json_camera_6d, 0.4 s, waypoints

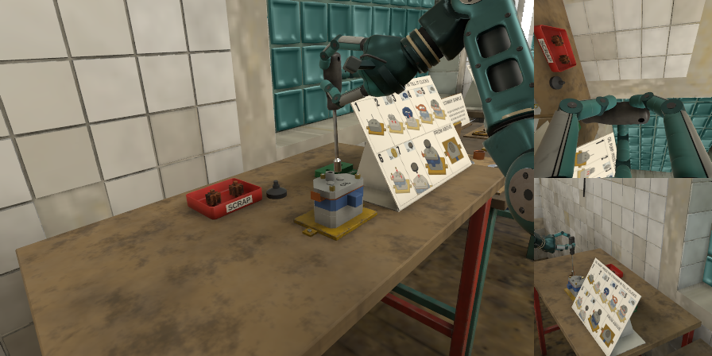R 116 -191 598, -61 -13 78, 33 -94 10, 30, tips 0 -20 149, 17 10 149, -26 15 151. Base. Camera 346, -8 -94 -34
{"arm": {"position": [0.116, -0.191, 0.598], "rotation": [-0.721, -0.317, -0.616, 0.328, -0.939, 0.100], "gripper": 0.030, "thumb": [0.000, -0.020, 0.149], "index": [0.017, 0.010, 0.149], "middle": [-0.026, 0.015, 0.151]}, "base": [0.000, 0.000, 0.000]}

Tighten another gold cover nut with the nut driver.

{"arm": {"position": [0.110, -0.173, 0.575], "rotation": [-0.574, -0.292, -0.765, 0.231, -0.954, 0.190], "gripper": 0.015, "thumb": [-0.002, -0.009, 0.145], "index": [-0.011, 0.008, 0.135], "middle": [0.016, -0.003, 0.121]}, "base": [0.000, 0.000, 0.000]}
